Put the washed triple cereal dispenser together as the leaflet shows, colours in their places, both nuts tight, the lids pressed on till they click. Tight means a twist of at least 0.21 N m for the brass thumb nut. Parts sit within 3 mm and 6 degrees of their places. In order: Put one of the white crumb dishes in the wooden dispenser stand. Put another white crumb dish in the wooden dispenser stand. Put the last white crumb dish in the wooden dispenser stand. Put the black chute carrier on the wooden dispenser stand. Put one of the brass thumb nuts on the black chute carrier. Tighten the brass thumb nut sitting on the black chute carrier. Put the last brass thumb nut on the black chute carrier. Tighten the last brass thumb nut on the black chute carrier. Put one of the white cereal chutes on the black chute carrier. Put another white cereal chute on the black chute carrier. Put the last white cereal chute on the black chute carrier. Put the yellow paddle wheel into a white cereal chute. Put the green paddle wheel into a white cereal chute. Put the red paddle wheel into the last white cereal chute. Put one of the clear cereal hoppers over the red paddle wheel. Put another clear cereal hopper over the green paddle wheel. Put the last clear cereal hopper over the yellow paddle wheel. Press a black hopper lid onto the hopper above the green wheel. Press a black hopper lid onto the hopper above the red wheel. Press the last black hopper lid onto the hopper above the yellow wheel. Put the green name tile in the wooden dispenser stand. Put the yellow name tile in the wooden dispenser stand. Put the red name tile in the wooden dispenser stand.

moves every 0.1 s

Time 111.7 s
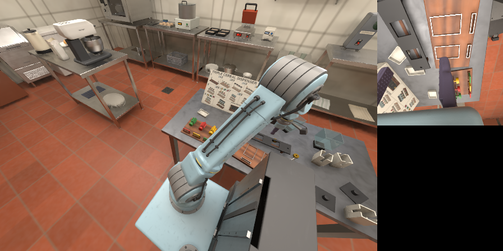C549 R611635354500600500449500414072e556539315

hold
hold
R492504508
R484510518500501500500
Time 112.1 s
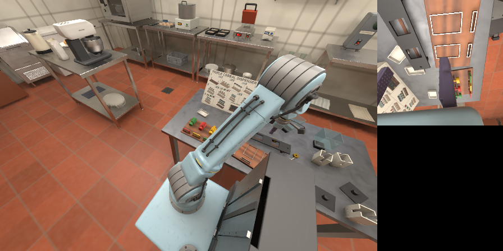C549 R609637357499600500448500414072e555539316

R475515527500502500500
R470518532500502500500
R467519535500502500500
R467520536500502500500
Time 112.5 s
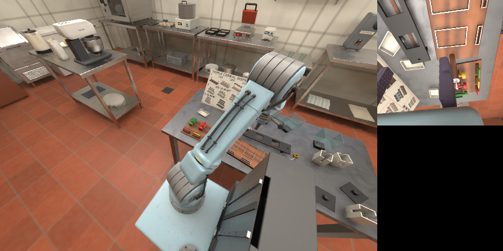C549 R596644370499600500446500416072e552540325

R467520536500503500500
R466520537
R466520537500502500500
R466519537501502500500
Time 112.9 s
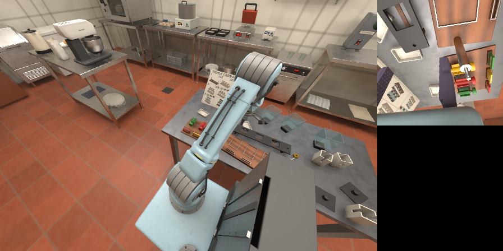C549 R581653386499600500443499418072e548544337

R466519537501502500500
R466520537500502499500
R466521536500503500500
R467520536500503500500
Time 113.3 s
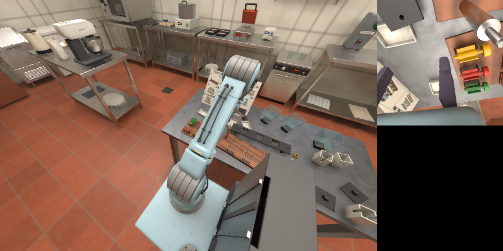C549 R566662402500600500439500420072e541551350

R467519536500502500500
R466519537500502500500
R467519536501502500500
R466520536501502499500
